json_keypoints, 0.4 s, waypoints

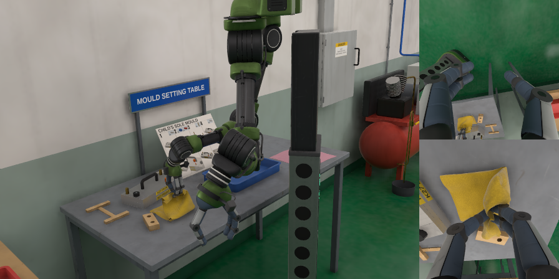R 430 120 96, -1 0 -100, -88 48 1, 0, tips 0 -5 145, 12 6 147, -12 7 147. L 66 749 296, 0 0 -100, 74 67 0, 54, tips 0 36 145, 12 -35 146, -12 -36 146. Base. Camera -187 1606 833, 27 -91 -30, -96 -27 -5
{"right": {"points": [431.4, 120.6, 215.6, 439.2, 115.4, 95.5, 421.7, 125.0, 95.6], "thumb": [0.0, -5.0, 145.1], "index": [11.5, 6.4, 147.1], "middle": [-11.5, 7.2, 146.7]}, "left": {"points": [66.6, 749.2, 416.0, 93.9, 774.2, 295.9, 39.1, 724.1, 296.0], "thumb": [0.0, 36.1, 145.3], "index": [11.5, -34.8, 146.4], "middle": [-11.5, -35.6, 146.4]}, "base": [0.0, 0.0, 0.000]}

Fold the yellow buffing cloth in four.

{"right": {"points": [464.1, 101.9, 177.4, 472.8, 96.6, 57.4, 454.8, 106.5, 57.4], "thumb": [0.0, 23.9, 126.1], "index": [11.5, -18.0, 132.9], "middle": [-11.5, -17.7, 133.3]}, "left": {"points": [66.7, 749.3, 415.9, 93.9, 774.2, 295.9, 39.3, 724.2, 296.0], "thumb": [0.0, 35.9, 145.2], "index": [11.5, -35.1, 146.5], "middle": [-11.5, -35.6, 146.3]}, "base": [0.2, 0.1, 0.000]}
